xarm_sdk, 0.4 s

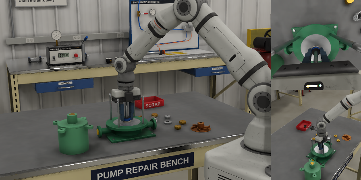R 630 121 73, 0 0 -100, -33 -95 0, 29. Camera -557 1069 544, 74 -63 -23, -65 -76 -2
arm.set_servo_cartesian([629.9, 121.3, 72.7, 180.0, -0.2, -19.0])
arm.set_gripper_position(222)

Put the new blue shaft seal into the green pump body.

arm.set_servo_cartesian([629.9, 121.4, 59.5, 179.9, 0.0, -18.9])
arm.set_gripper_position(152)
